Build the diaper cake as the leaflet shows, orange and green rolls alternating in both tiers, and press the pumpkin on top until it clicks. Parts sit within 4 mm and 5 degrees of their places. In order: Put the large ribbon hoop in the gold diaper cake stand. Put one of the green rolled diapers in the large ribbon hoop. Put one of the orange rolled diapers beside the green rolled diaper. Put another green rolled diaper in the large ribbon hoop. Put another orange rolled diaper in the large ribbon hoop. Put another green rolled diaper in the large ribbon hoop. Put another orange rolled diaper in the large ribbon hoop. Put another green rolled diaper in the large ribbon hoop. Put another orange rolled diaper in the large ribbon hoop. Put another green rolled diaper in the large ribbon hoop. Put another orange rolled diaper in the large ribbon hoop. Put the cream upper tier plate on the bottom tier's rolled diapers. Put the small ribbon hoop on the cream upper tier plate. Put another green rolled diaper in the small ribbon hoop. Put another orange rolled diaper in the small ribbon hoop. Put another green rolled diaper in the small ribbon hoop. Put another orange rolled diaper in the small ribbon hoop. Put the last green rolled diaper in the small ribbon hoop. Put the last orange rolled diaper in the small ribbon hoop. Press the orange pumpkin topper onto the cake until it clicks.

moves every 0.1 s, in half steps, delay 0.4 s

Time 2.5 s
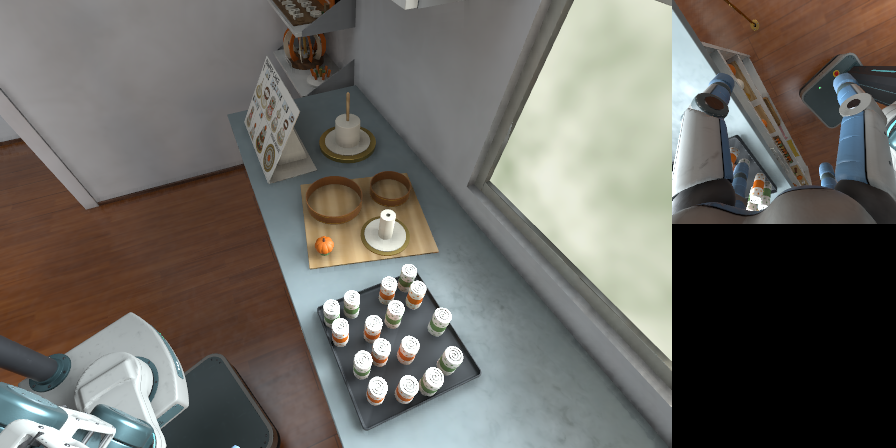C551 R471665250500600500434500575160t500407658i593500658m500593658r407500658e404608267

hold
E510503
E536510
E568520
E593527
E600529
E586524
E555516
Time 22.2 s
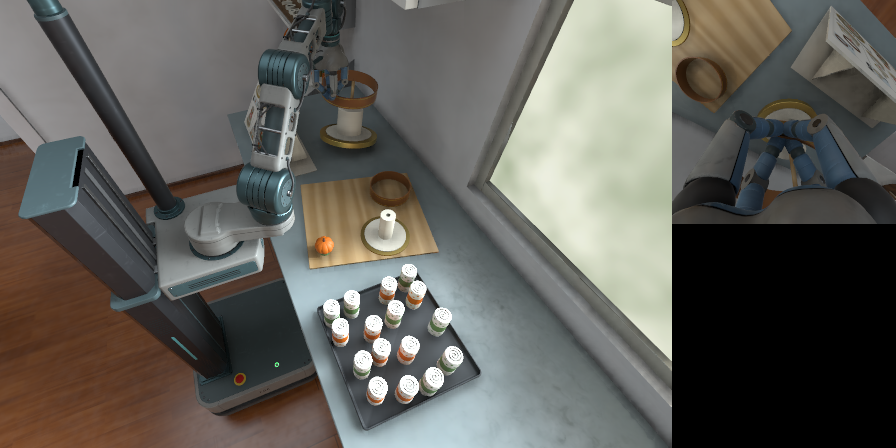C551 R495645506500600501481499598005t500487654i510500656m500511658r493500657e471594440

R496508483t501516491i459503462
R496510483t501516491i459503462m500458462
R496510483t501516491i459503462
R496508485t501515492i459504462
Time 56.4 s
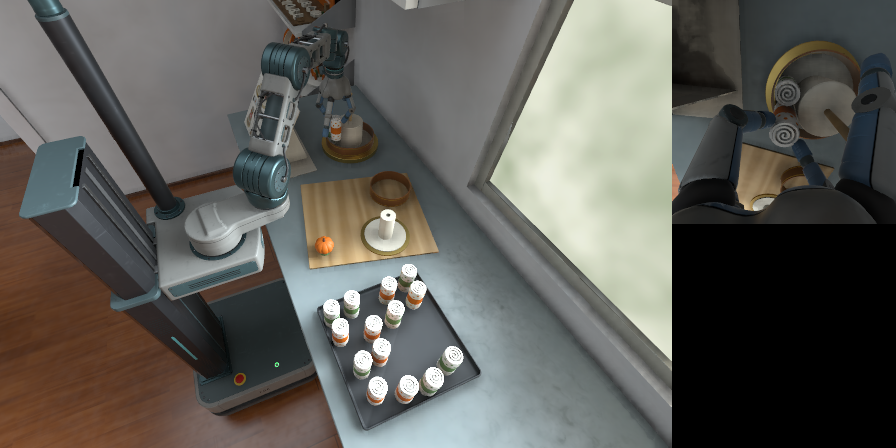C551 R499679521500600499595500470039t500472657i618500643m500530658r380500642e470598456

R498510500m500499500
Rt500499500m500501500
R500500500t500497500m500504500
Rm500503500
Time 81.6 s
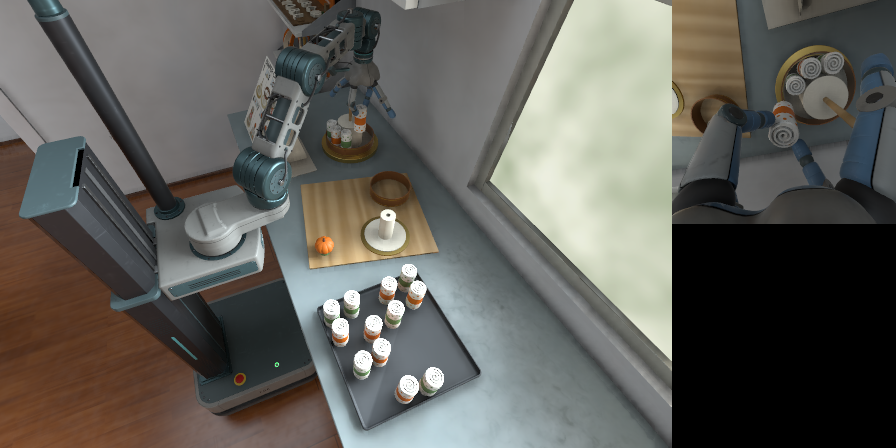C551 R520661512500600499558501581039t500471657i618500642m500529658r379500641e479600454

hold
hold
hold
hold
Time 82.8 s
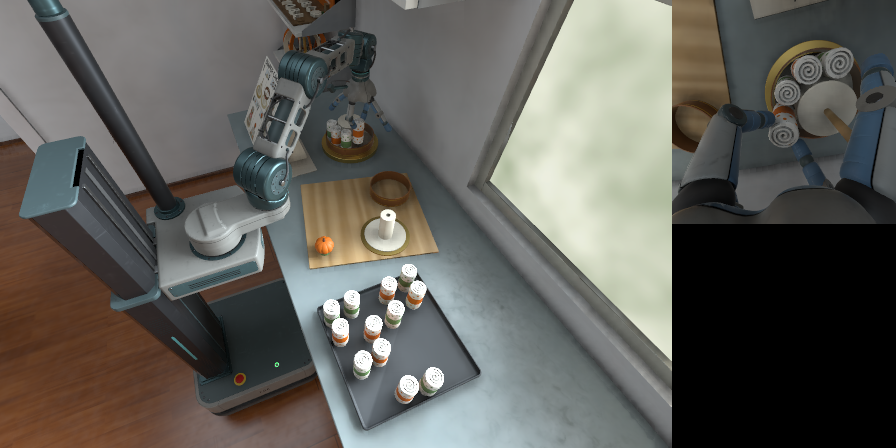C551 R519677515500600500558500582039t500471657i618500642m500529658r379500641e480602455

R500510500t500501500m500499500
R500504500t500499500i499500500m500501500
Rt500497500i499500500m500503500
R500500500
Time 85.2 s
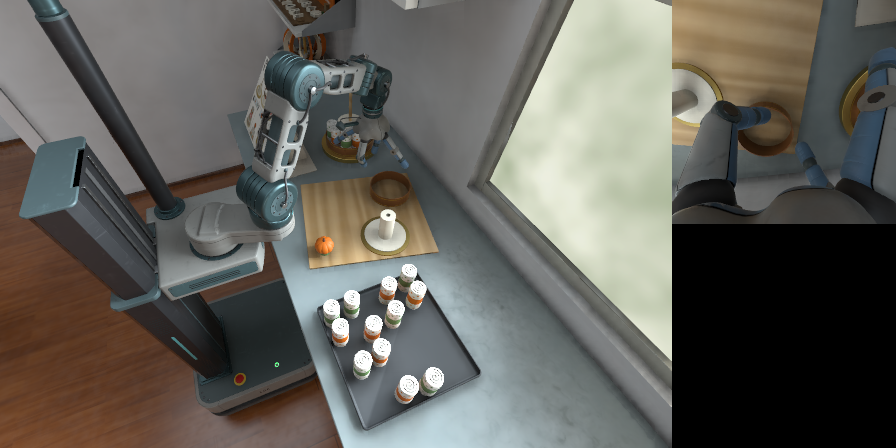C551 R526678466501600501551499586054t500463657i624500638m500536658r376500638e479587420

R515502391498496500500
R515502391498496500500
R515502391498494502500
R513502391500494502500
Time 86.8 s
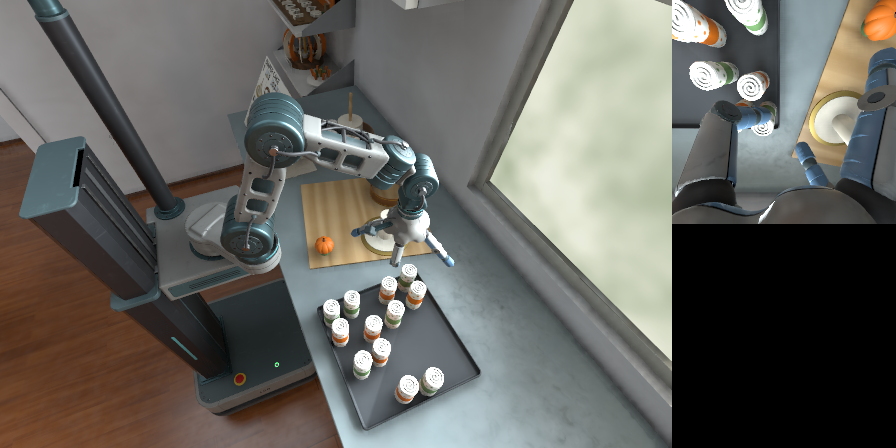C551 R540680373500600501538500592054t500463657i624500638m500536658r376500638e474584373

R513502391498496500500
R513504391498496500500
R515504393498494500500
R515502391
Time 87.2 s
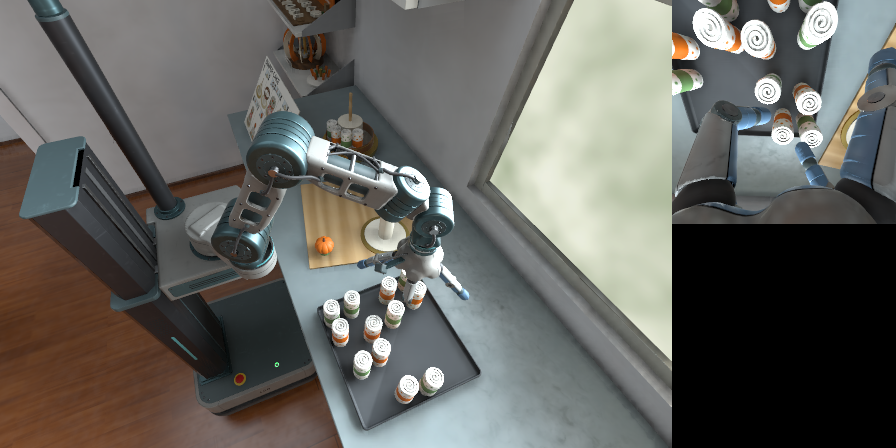C551 R544681347500600501534499594054t500463657i624500638m500536658r376500638e478588361

R515502391498496498500
R513502397498496498500
R511502407498496498500
R510502431
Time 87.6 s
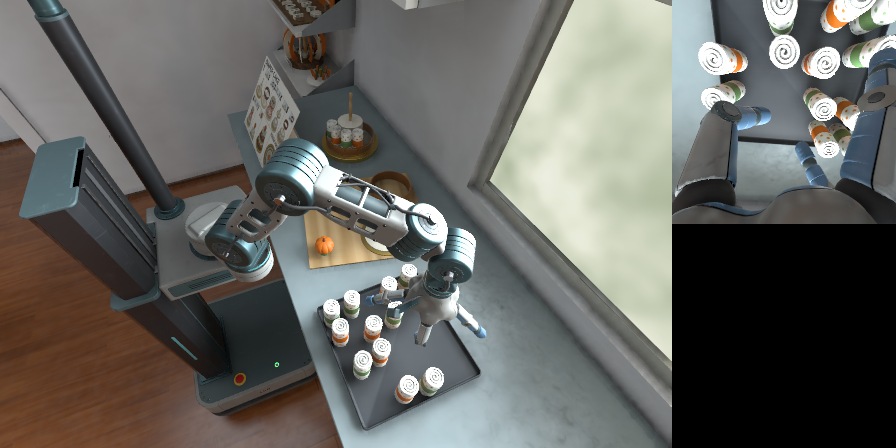C551 R546681327499600500530500595054t500463657i624500638m500536658r376500638e482592353

R506502454500498500500
R503500480
R503500494
hold
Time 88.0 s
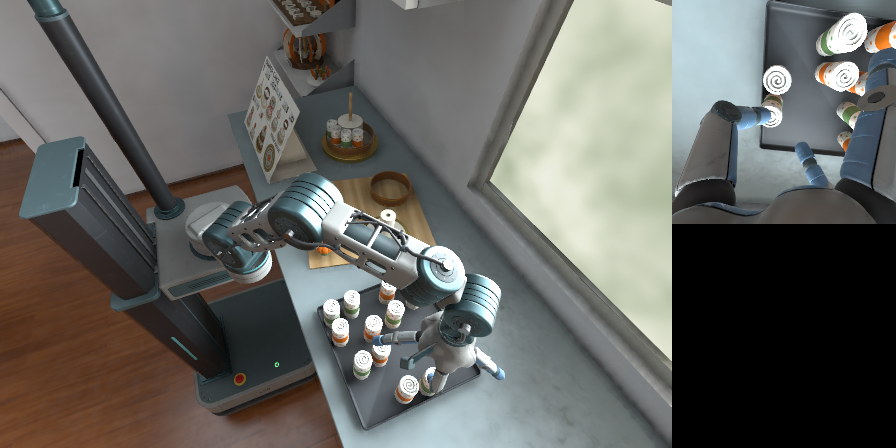C551 R549682306500600500528500596054t500463657i624500638m500536658r376500638e487601342

hold
hold
R500508500
R500518500
R502534500
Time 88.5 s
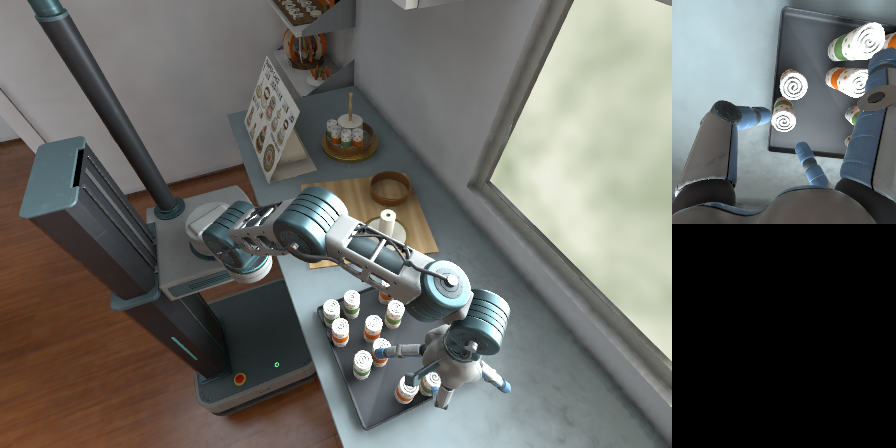C551 R550682302500600500527500596054t500463657i624500638m500536658r376500638e489605339

R502544500t500506500m500493500e501512492
R502540502t500512500m500488500e501512492
R500528500t500501500m500497499
Rt500502500i498500502m500496499r501500501
Rt500502499i500500501m500496499
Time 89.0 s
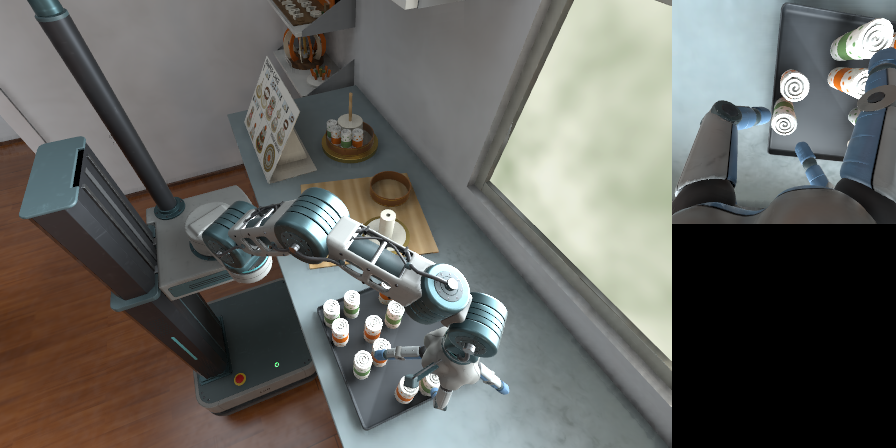C551 R550687302500600500527500596053t500464657i624500638m500536658r376500638e490607338

Ri498500502
Ri497500503r502500501
R500500500i496500503r502500502
R500494500i497500503r503500502
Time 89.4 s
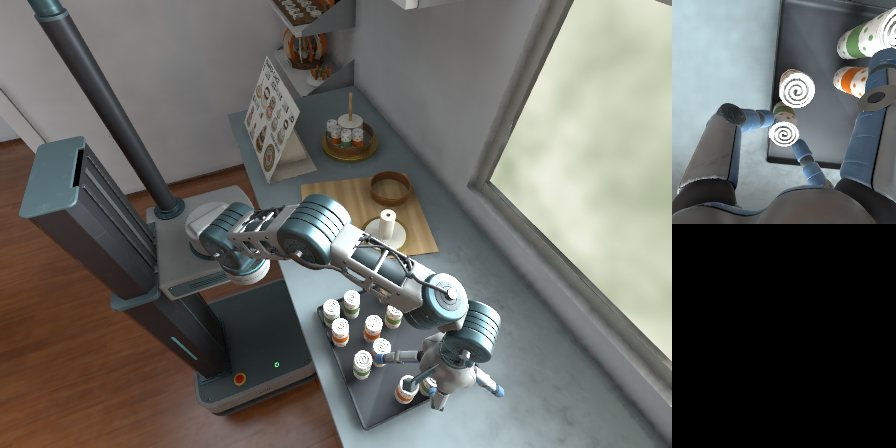C551 R551692302500600500527500596042t500469658i623500638m500530657r376500638e490608337

R500478500r503500503
R500452500
R500422500
R500402502i502500499r500500499
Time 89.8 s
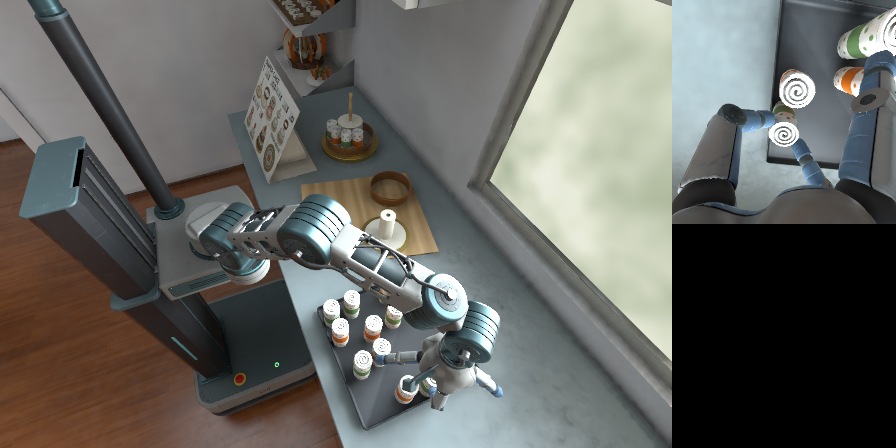C551 R551692302500600500527500596039t500470657i621500641m500528658r378500640e490608337

R500392502
R500404514
R497428534500498500500
R495458562
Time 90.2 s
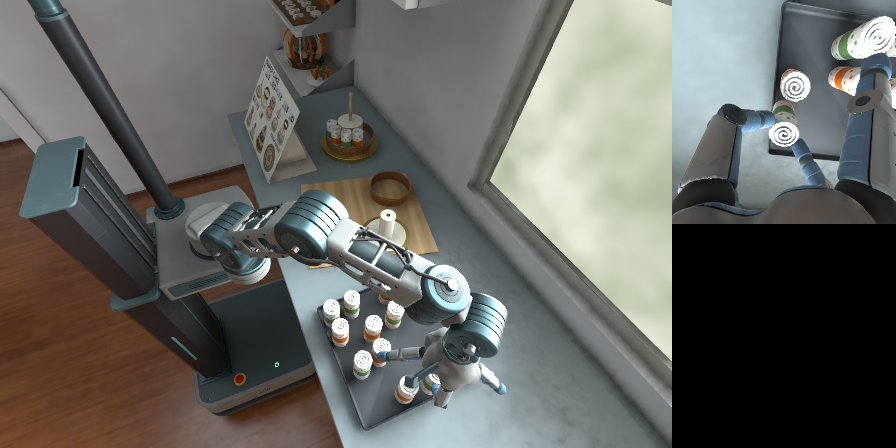C551 R550680302500600500527500596039t500471657i619500643m500528658r381500643e488604339

R493480590500496500500
R491494608500496502500
R490498614500496502500
R490498614500496500500e469468548
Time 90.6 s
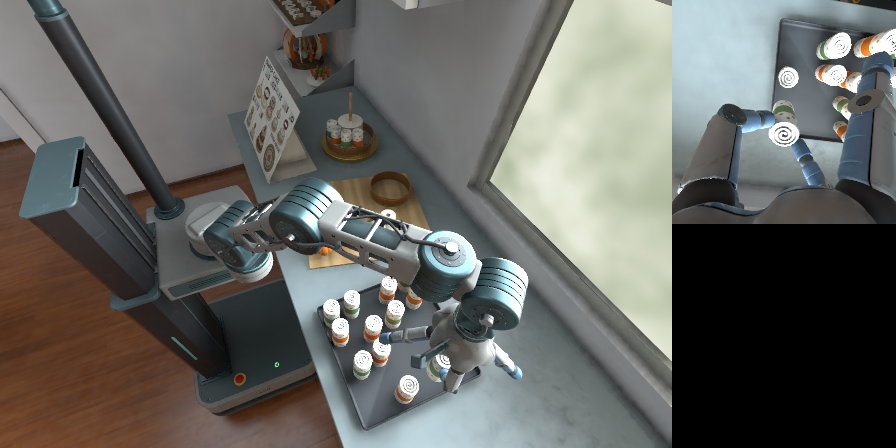C551 R550663305500600500527500596039t500471657i620500642m500528658r381500642e487601341

R490498614502496500500
R488498611502496500500
R492500614502494502500
R492500614
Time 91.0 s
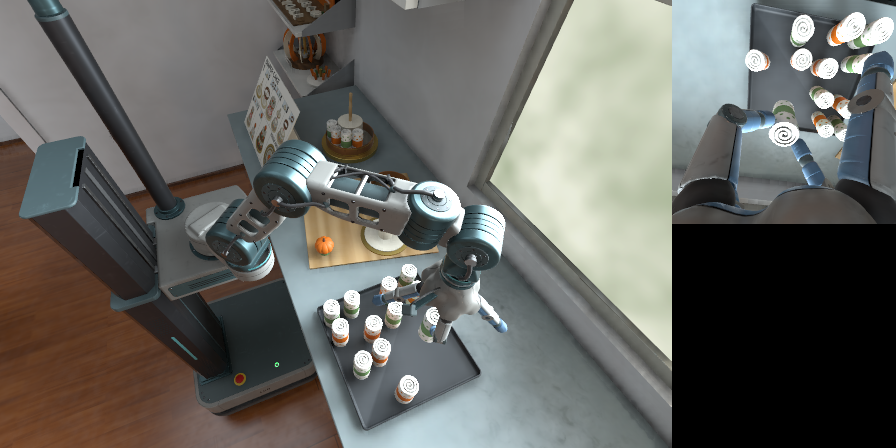C551 R548660326500600499524501597039t500471657i620500642m500528658r380500642e481591353

R490498612502496500500
R490498612500496500500
R490498614500494500500
R490498614
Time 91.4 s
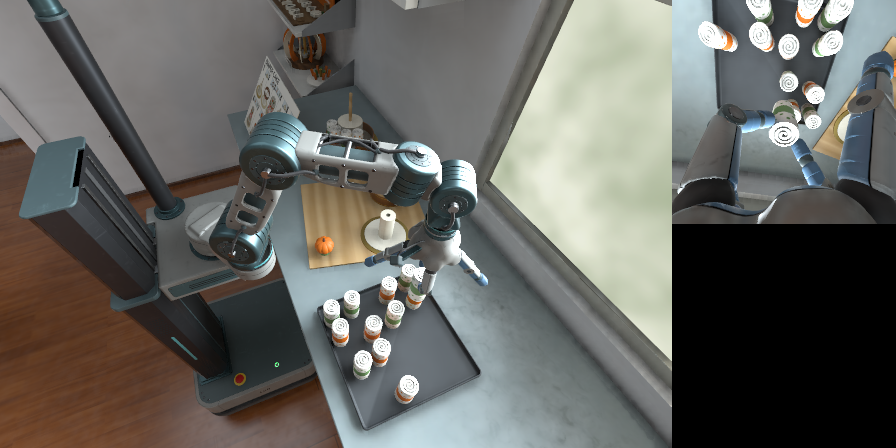C551 R546660350501600499521500598039t500471657i620500642m500528658r380500642e475586363

R490498612502496502500
R490500612502496502500
R492500614502496500500
R490498614500494500500
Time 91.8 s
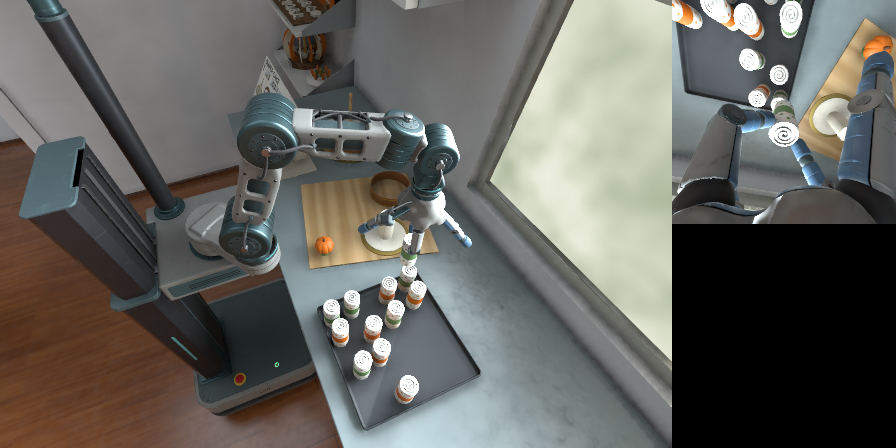C551 R544660374501600499518501598039t500471657i620500642m500528658r380500642e472583373

R490498612
R490500614502496500500
R490500612502496500500
R490498612502494500500
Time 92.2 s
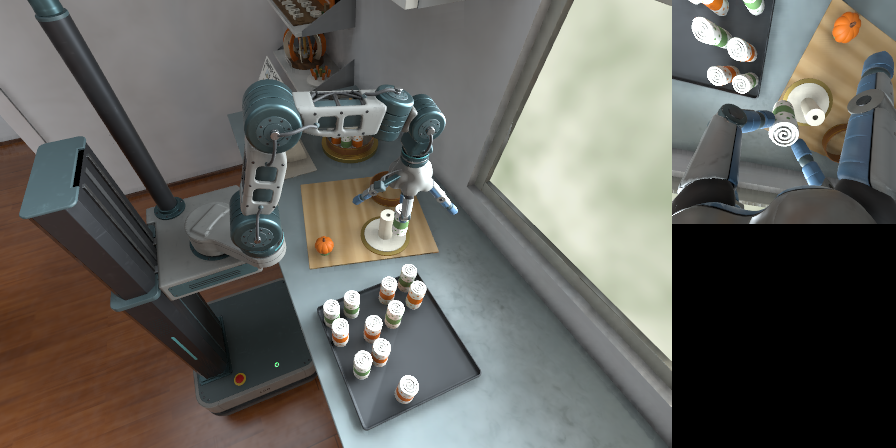C551 R541660398500600500516500599039t500471657i620500642m500528658r380500642e472582382

R490498614e521510551
R492498614500496500500e522512556
R492498612500496500500
R490500612502494500500
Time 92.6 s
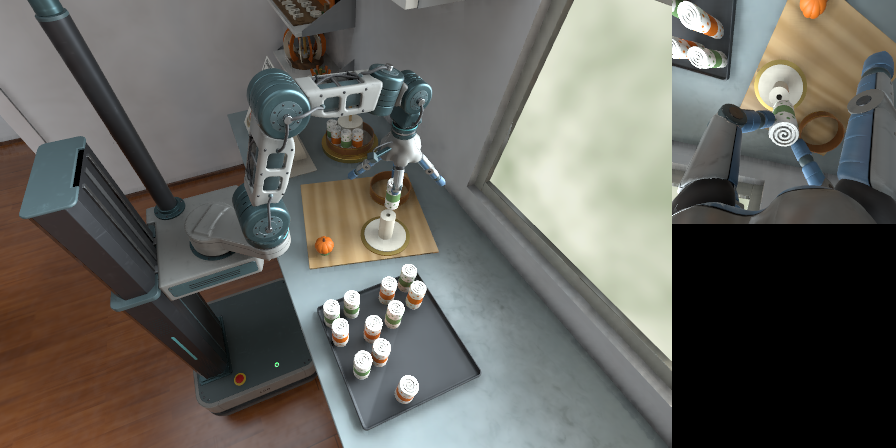C551 R539660422500600500513500599039t500471657i620500642m500528658r380500642e474583392

R490500612
R490498612500496498500
R490498614500496498500
R490500614500494500500
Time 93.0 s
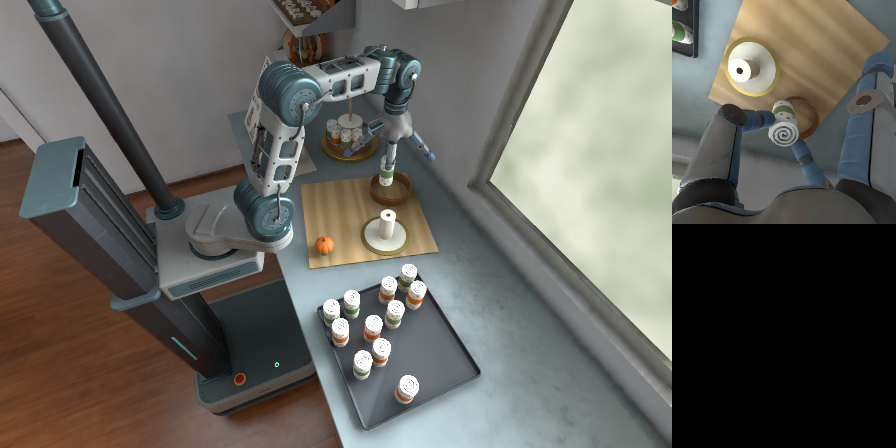C551 R537659446500600499509501600039t500471657i620500642m500528658r380500642e478585405

R490500612
R490500612502496498500
R490500614502496498500
R490498614502496500500
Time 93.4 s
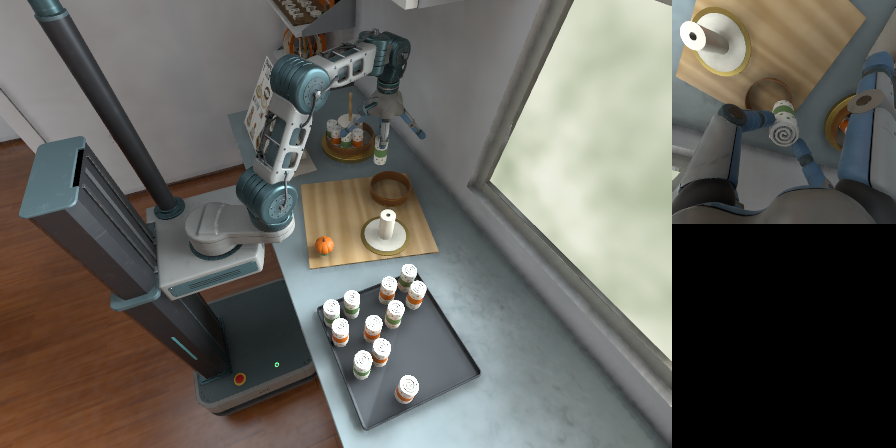C551 R534659470500600499506501600039t500471657i620500642m500528658r380500642e482589421

R492500614500496500500e514570603
R492502600500496498500
R495504580502496498500
R497504564
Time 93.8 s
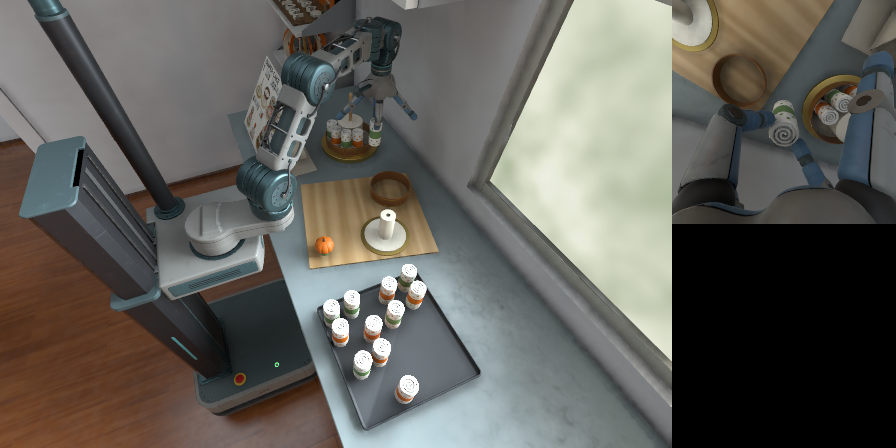C551 R532659494500600500503500600039t500471657i620500642m500528658r380500642e485597440

R497522550500498500500e499570564
R497550534e504546527
R502560514e507518491
R502548500e509504479
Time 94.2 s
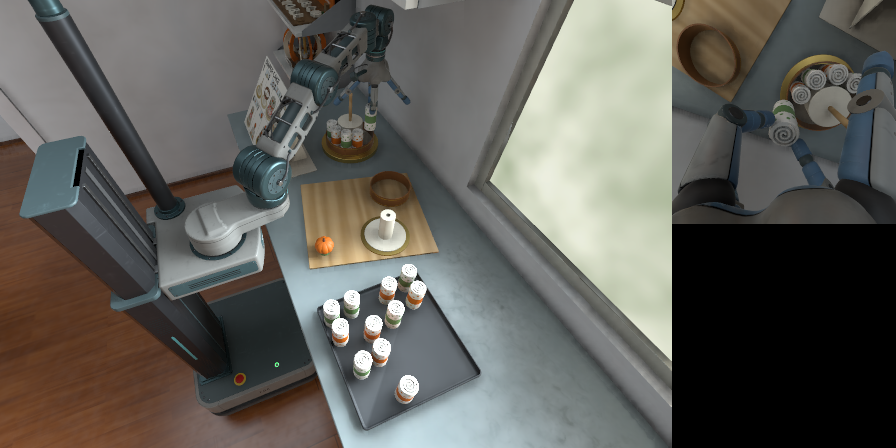C551 R530659515500600500500500600039t500471657i620500642m500528658r380500642e486611460

R500530500
R500514502
hold
hold
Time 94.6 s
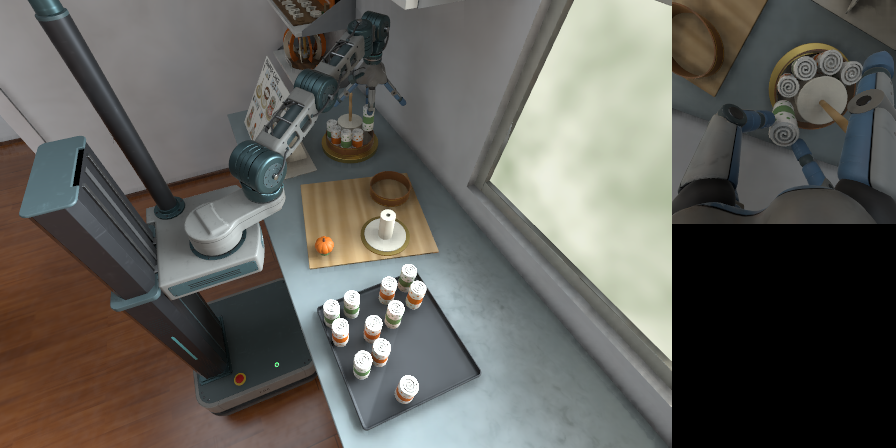C551 R529667522500600499500501600039t500471657i620500642m500528658r380500642e486620467

hold
hold
R496508499502500500500e499510490
R492520499e501520482
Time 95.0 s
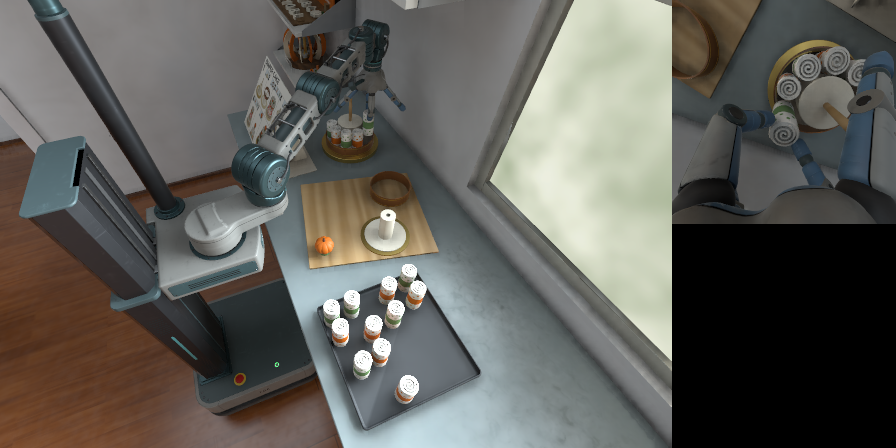C551 R529672522500600500500500600039t500471657i620500642m500528658r380500642e487621466

R492538497502500500500
R494552497502500500500
R496554499
R500548500
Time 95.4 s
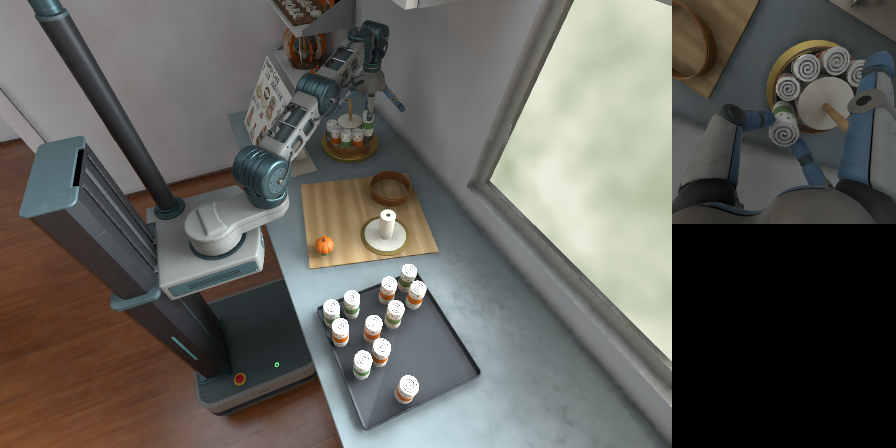C551 R528674522500600501499499600039t500471657i620500642m500528658r380500642e488623464

R500536500
R500524500t500501500m500497499r499500499
R500510500m500499500r499500500
R500502500t500499500m500501500
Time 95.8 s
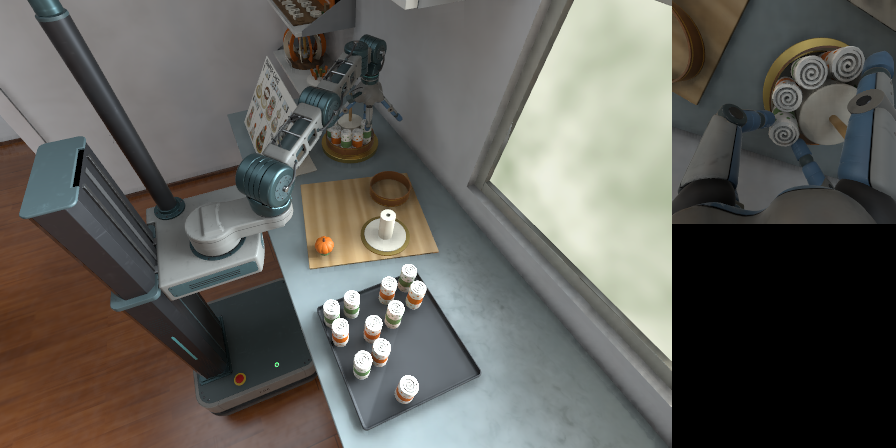C551 R528683522500600501500499600039t500471657i620500642m500528658r380500642e488629463

R500502500t500497500m500504500
Rt500497500
Rm500504500
Ri502500498m500502500r498500498
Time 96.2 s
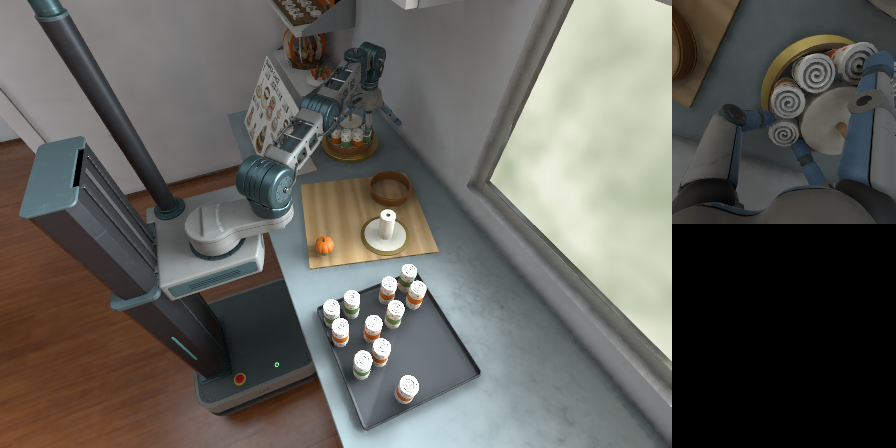C551 R528687522500600502500498600039t500470658i620500641m500529658r380500642e488634463

Rr497500497
Ri503500497r497500497
hold
Rm500499500
Rr499500499
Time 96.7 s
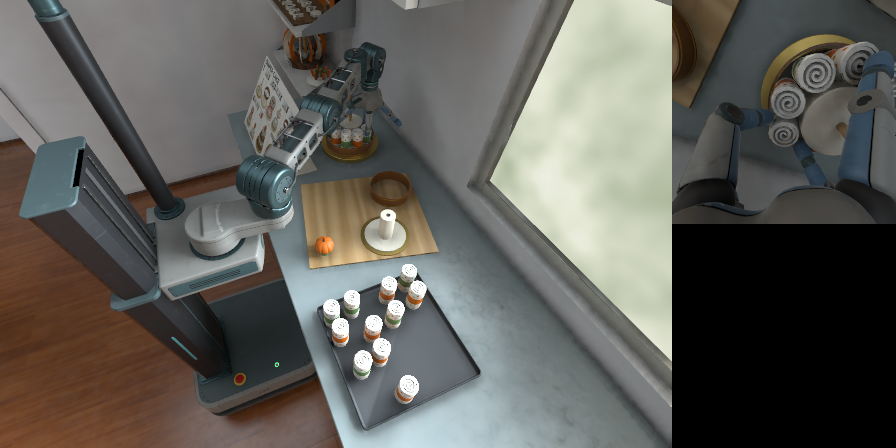C551 R528687522500600501500499600047t500467658i621500641m500533658r380500642e488635463

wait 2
R500484500
R500468498t500496500m500504500
R500454484498500500500
R501452464
R502464430498500500500
